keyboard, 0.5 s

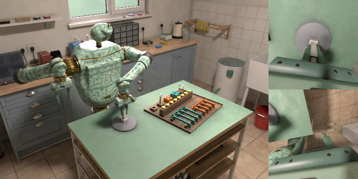R -419 656 1133, 0 100 1, -79 0 -62, 60. L -73 815 1219, 0 100 -1, -80 0 -60, 17. Base. Camera 904, 0 47 88, 100 1 0

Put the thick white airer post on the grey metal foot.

L> r6 z19
